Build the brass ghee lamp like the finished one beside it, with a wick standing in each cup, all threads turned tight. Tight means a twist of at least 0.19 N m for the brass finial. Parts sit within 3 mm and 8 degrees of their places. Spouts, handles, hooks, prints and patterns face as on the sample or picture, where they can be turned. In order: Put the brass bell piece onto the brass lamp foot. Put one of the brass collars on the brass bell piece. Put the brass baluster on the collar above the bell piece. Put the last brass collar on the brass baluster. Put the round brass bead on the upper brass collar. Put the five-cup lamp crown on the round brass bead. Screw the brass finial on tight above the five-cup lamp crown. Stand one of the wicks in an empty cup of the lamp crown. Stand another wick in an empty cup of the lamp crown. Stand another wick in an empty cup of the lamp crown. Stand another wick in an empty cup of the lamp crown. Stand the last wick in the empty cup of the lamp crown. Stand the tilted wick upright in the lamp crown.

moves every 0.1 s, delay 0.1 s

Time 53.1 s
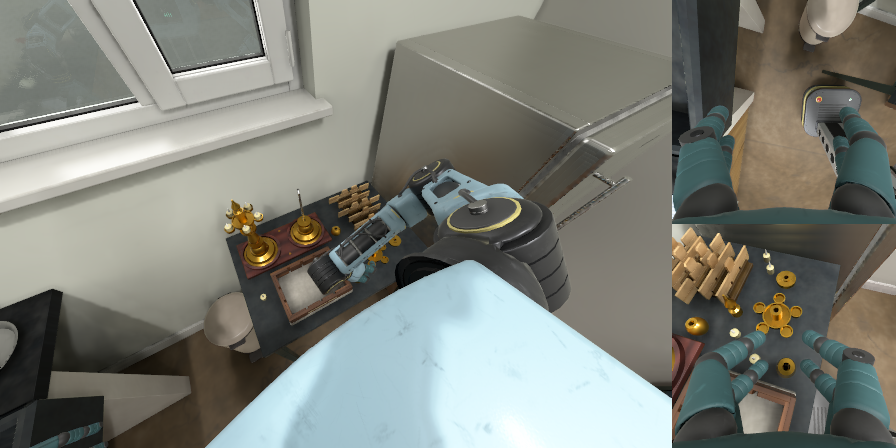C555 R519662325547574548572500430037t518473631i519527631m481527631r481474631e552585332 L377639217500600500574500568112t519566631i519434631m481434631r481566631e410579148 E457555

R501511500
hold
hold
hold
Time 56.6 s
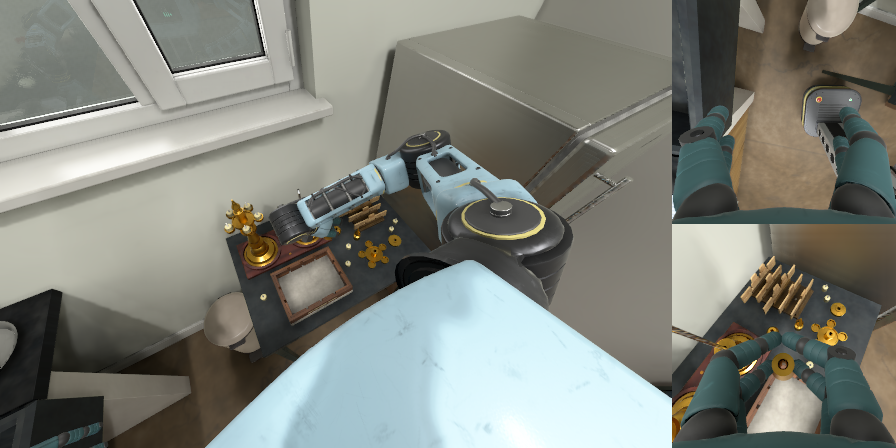C555 R492633348534575558587499450000t518491628i519506627m481515631r481483631e544572339 L378639216500600500574500568112t519566631i519434631m481434631r481566631e410579147 E457555

R466453534501487501500
R467453534501488501500e489469507
R471455532500489501500e489467506
R475459530501491500500e488468504
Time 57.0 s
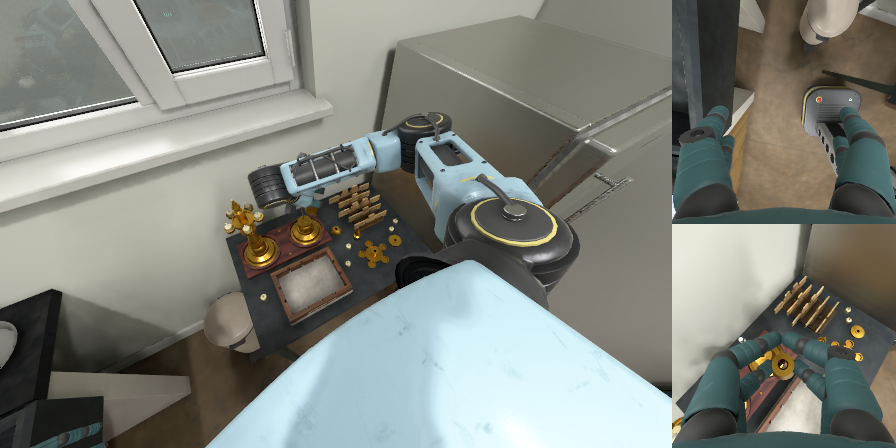C555 R479617360524575562593500464000t518491628i519506627m481515631r481483631e540563341 L378639216500600500574500568112t519566631i519434631m481434631r481566631e410579147 E457555

R481469526501492500500e491477502
R487479521501494501500e494484501
R493492515500496501500
R497500509
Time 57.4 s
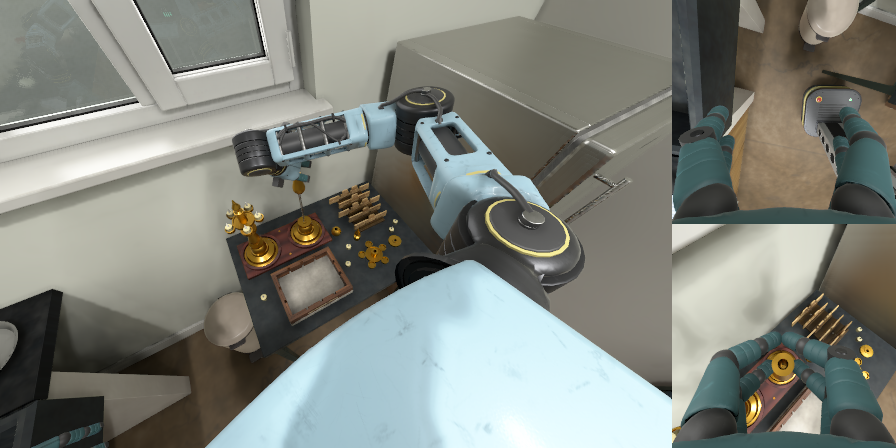C555 R471606370518574565596499473000t518491628i519506627m481515631r481483631e537554342 L378639216500600500574500568112t519566631i519434631m481434631r481566631e410579147 E457555

R500503504
hold
hold
hold
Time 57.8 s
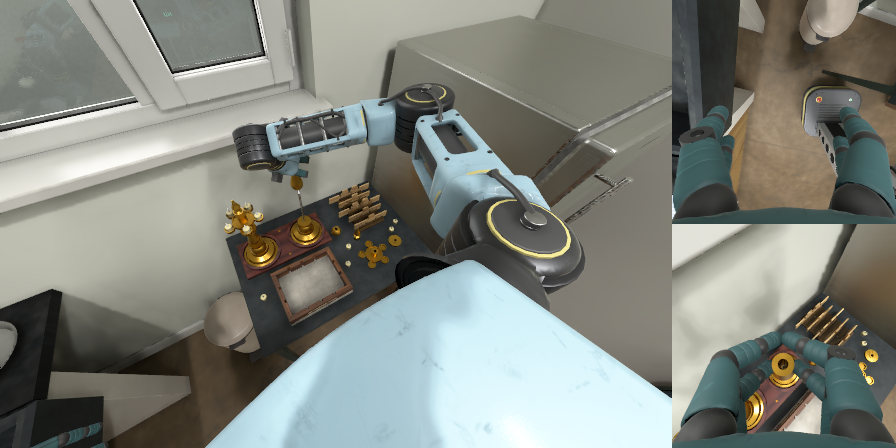C555 R470606373517574565597500475000t518491628i519506627m481515631r481483631e537554342 L378639216500600500574500568112t519566631i519434631m481434631r481566631e410579147 E457555

hold
R502503498
R502507497
R502510498
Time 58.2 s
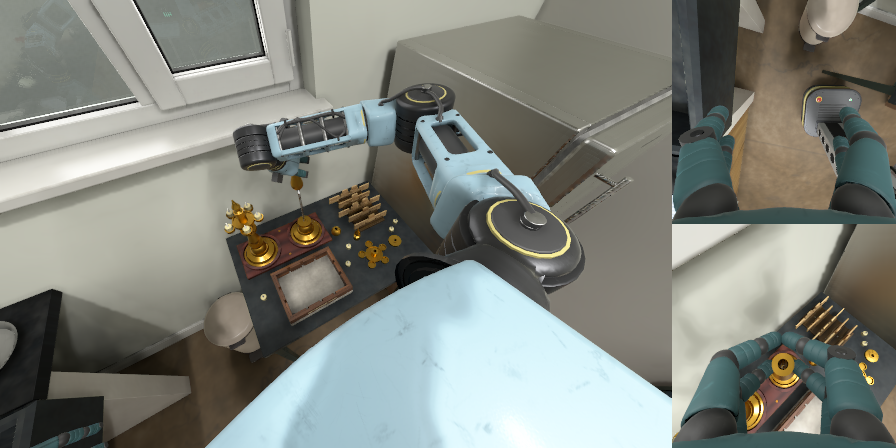C555 R470606373517574565597500475000t518491628i519506627m481515631r481483631e537554342 L378639216500600500574500568112t519566631i519434631m481434631r481566631e410578147 E457555

R501511498
R501517499
R501524498
R502534498
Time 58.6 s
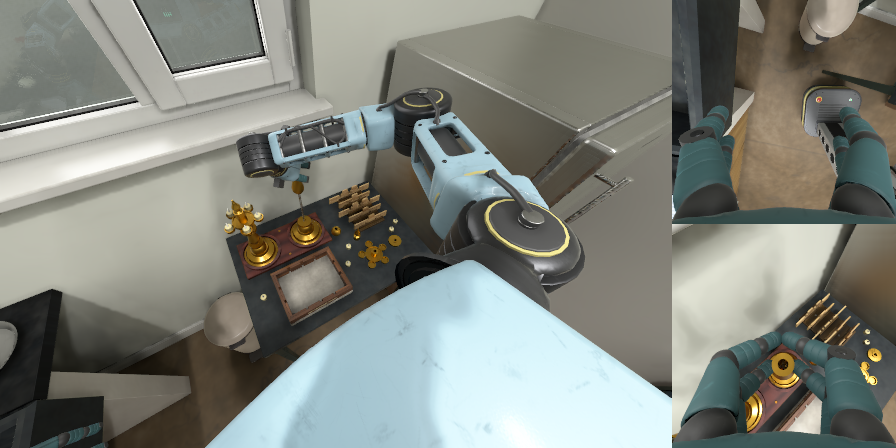C555 R470610372517574565597500475000t518491628i519506627m481515631r481483631e537556342 L378639216500600500574500568112t519566631i519434631m481434631r481566631e410578147 E457555

R501541499
R501545499
R501547498
R502547498
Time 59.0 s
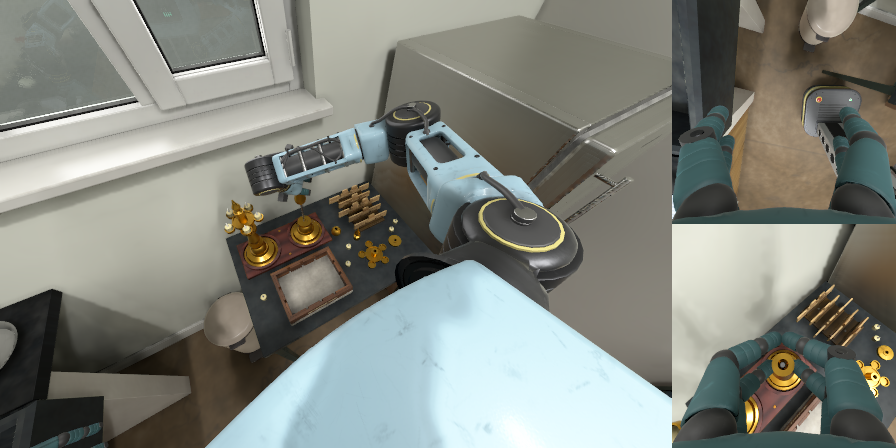C555 R470625373517574565597500475000t518491628i519506627m481515631r481483631e534562341 L378639216500600500574500568112t519566631i519434631m481434631r481566631e410579147 E457555

R501545498
R501540498
R501534498m500490496
R502524499t500496501i500505501m500495497r500506497
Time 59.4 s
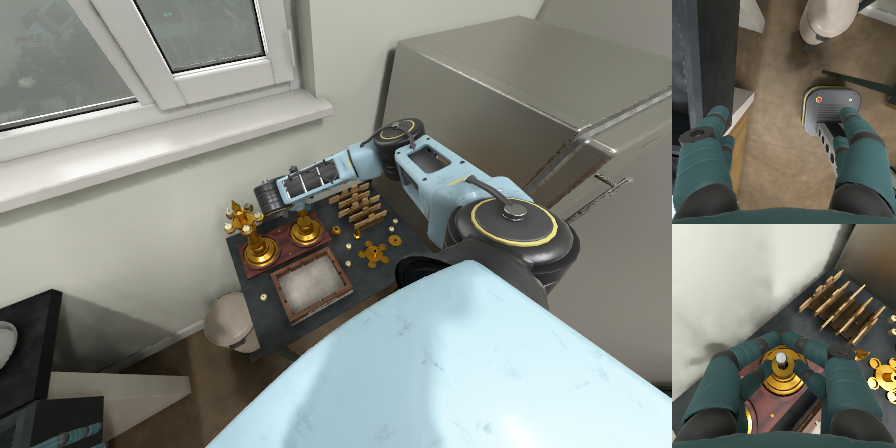C555 R471642372517574565597500475000t518491628i519506627m481515631r481483631e531569339 L378639216500600500574500568112t519566631i519434631m481434631r481566631e410579147 E457555

R501515499t500488502i500514503m500504499r500497499
Rt500484503i500520504m500511501r500491501
Rt500487502i500517503m500512501r500491501
Rm500509501
